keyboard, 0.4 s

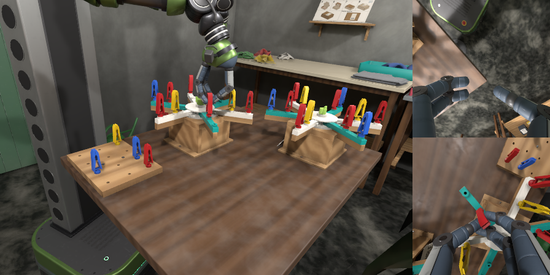R 25 196 671, -11 99 -4, -95 -10 31, 0, tips 0 -6 142, 12 14 146, -12 -5 141. L 57 148 1130, 0 100 0, -1 0 100, 37, tips 0 28 130, 12 -27 131, -12 -26 131. Base. Camera 354, 2 42 91, 100 -5 0

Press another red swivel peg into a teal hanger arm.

R> a1 f3 thumb 0 2 -3 index 0 3 4
